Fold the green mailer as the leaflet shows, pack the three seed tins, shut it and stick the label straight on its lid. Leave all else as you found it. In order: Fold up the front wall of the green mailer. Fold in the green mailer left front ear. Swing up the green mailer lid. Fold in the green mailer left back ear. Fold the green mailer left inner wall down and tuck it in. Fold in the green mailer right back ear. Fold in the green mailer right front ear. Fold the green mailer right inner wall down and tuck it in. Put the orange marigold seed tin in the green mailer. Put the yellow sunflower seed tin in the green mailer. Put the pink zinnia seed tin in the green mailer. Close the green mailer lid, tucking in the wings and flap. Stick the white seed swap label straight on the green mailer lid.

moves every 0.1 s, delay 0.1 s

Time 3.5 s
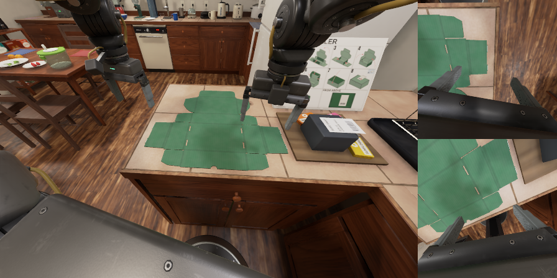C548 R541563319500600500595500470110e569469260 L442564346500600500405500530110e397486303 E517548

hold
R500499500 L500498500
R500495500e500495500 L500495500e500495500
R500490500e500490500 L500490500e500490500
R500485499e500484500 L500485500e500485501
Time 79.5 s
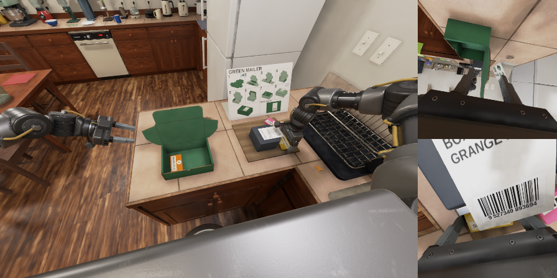C552 R606656359500600500491500600109e629551314 L424613341582553521479493598056e354555263 E488552

R500499500500500499470
hold
R499500500500500500500
hold
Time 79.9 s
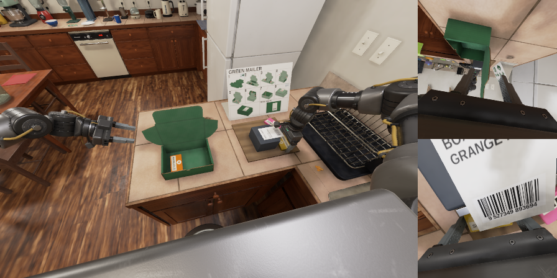C552 R606656359500600500491500600094e629551315 L424613341582553521479493598056e354555263 E488552

hold
hold
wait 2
R500474500
R500448500
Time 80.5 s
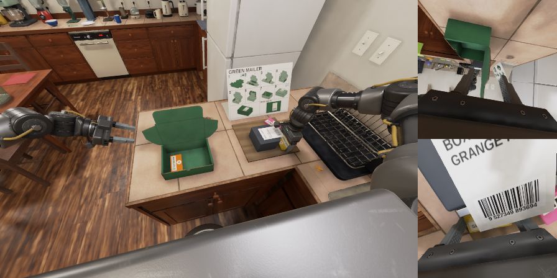C552 R606655359500600500491500600093e630549314 L424613341582553521479493598056e354555263 E488552

R498434499
R491438497e505469492
R473455493499499500500e496476501
R453475489499498500500e486485511
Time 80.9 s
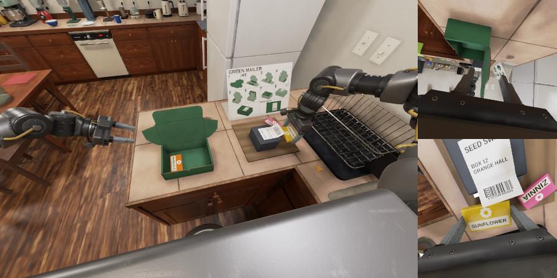C552 R603630359500600501491499600093e632537311 L424613341582553521479493598056e354554264 E488552

R441491486e479491518
R437498485500498500500
R436501483500497500500
R437502482
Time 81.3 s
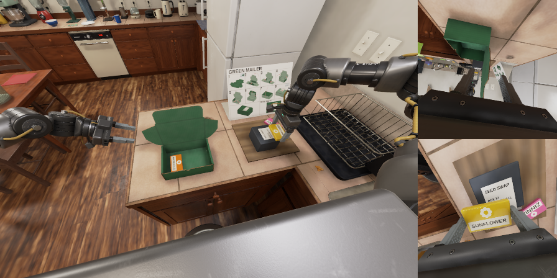C552 R576627352501600500488500599093e622535319 L424613341582553521479493598056e354555263 E488552

R437503483500498501500
R438503484499498501500e456498525
R437502485499497500500e450497525
R438502485500497500500e448499522
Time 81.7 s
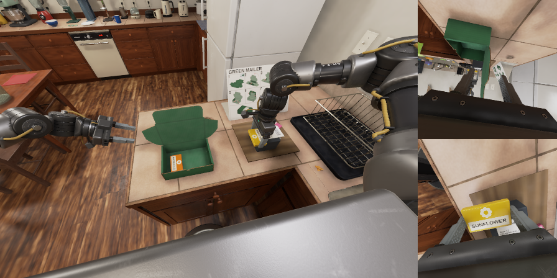C552 R550628346500600500484500599093e603535330 L424613341582553521479493598056e354554263 E488552

R438503483e446502519
R439502483500498501500e444501515
R439502484500498500500
R437502485500497500500
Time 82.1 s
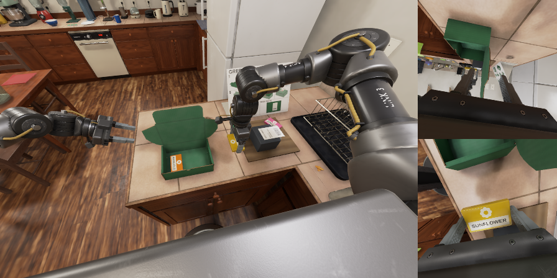C552 R523629339500600500481500598093e579535337 L424612341582553521479493598056e354554263 E488552

R437502488
R437502490500498501500
R437503491e439505496
R438505492e436497490
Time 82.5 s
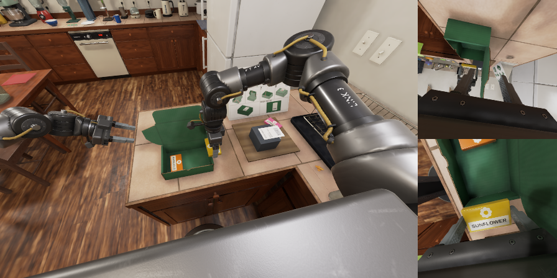C552 R497630334500600500479500598093e553538338 L424613341582553521479493598056e354554263 E488552

R444516494e440502487
R454530495e452517488
R473546498e471537494
R491555502e486547497
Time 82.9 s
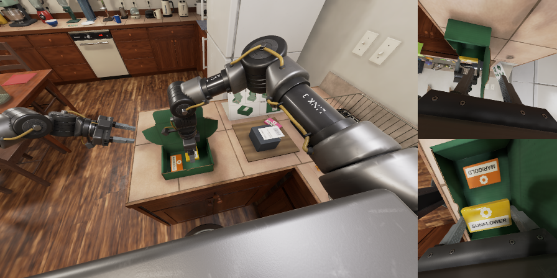C552 R478639333500600500479500598093e532544334 L424613341582553521479493598056e354554264 E488552

R502548503e496537498
R503531502e498522498
R499517499
R495509498500500500510
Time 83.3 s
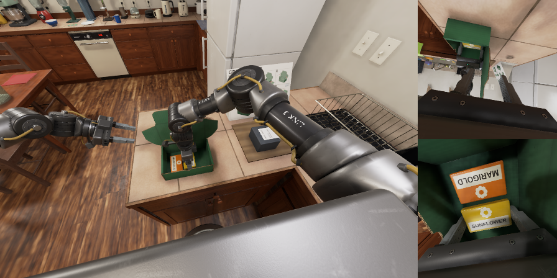C552 R477657333500600500479500598093e529556332 L424613341582553521479493598056e354555263 E488552

R495504499500500500509
hold
R501501500500500500500
hold
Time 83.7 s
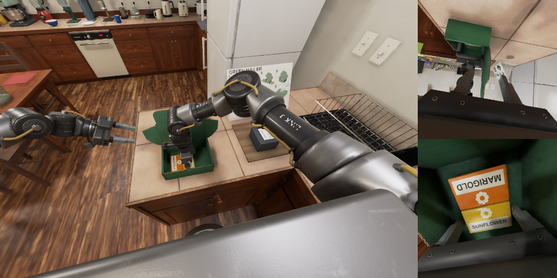C552 R476658333500600500479500598102e529557332 L424613341582553521479493598056e354555264 E488552

hold
hold
hold
hold
